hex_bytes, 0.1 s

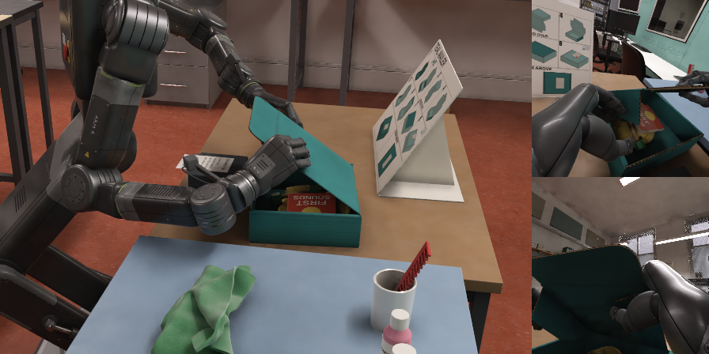R 65 529 1235, 51 27 82, 52 -85 -4, 4, tips 14 34 124, 19 53 125, 3 53 124, -12 52 122, -27 52 109. L 39 575 1416, 0 57 -82, -98 18 12, 39, tips 15 -20 124, 21 -74 126, 4 -74 125, -13 -74 121, -27 -77 109. Base. Camera 1468, 1 43 90, 100 -3 0

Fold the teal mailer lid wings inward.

800800800800800800FFF8008008008008008008008008008008008008008008007F67F97A37F37E47F74C98008448007FF7937F38007B48008007C08008007C77FA800800800
